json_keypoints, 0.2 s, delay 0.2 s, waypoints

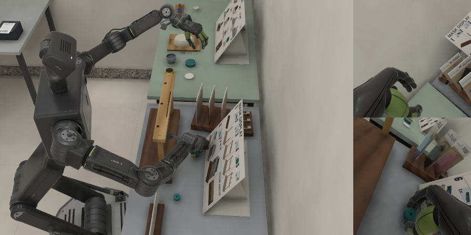R 541 -16 17, 0 0 -100, 53 85 0, 26, tips 15 26 124, 24 68 125, 6 67 125, -10 40 66, -21 39 60. L 621 405 309, 29 -17 -94, -82 47 -34, 37, tips 15 -21 125, 24 -73 126, 7 -72 125, -10 -40 66, -22 -39 60. Base. Camera 349 -1261 1508, 6 71 -71, 99 -12 -4
{"right": {"points": [541.9, -16.1, 137.3, 529.0, -35.3, 17.3, 553.8, 3.9, 17.3], "thumb": [15.2, 25.8, 124.4], "index": [23.6, 67.6, 125.3], "middle": [6.2, 66.9, 125.3], "ring": [-9.7, 40.3, 65.7], "little": [-21.2, 38.9, 60.0]}, "left": {"points": [585.9, 425.6, 422.2, 597.8, 418.2, 299.7, 644.0, 391.7, 318.8], "thumb": [15.2, -20.9, 124.5], "index": [23.7, -72.7, 125.7], "middle": [6.6, -72.3, 125.3], "ring": [-9.8, -40.2, 65.9], "little": [-21.5, -38.6, 59.6]}, "base": [0.0, 0.0, 0.000]}

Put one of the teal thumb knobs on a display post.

{"right": {"points": [541.7, -14.9, 137.7, 533.8, -27.8, 17.7, 550.0, -2.6, 17.7], "thumb": [15.2, 29.9, 123.5], "index": [23.8, 63.6, 125.0], "middle": [6.2, 63.7, 125.1], "little": [-20.8, 38.8, 59.5]}, "left": {"points": [586.4, 425.7, 422.3, 597.6, 418.1, 299.8, 643.9, 391.7, 318.7], "thumb": [15.3, -20.6, 124.5], "middle": [6.6, -73.2, 125.3], "ring": [-9.8, -40.6, 65.7], "little": [-21.3, -38.5, 59.6]}, "base": [-0.1, -0.4, 0.000]}
